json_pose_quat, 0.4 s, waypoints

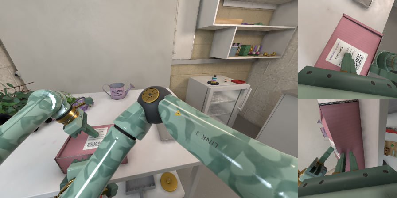R 483 52 976, 90 -13 -42, -41 11 -90, 12. L 584 29 1009, 0 -48 -88, -100 0 0, 0. Base. Head -24 27. Camera 167 -38 1359, 81 -37 -45, -41 -91 0
{"right": {"position": [0.483, 0.052, 0.976], "rotation": [0.361, -0.537, 0.651, -0.397], "gripper": 0.012}, "left": {"position": [0.584, 0.029, 1.009], "rotation": [0.174, 0.685, -0.685, 0.177], "gripper": 0.000}, "base": [0.000, 0.000, 0.000], "head": [-0.427, 0.467]}

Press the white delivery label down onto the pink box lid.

{"right": {"position": [0.485, 0.051, 0.974], "rotation": [0.360, -0.538, 0.651, -0.396]}, "left": {"position": [0.547, 0.039, 1.006], "rotation": [0.176, 0.685, -0.685, 0.172]}}
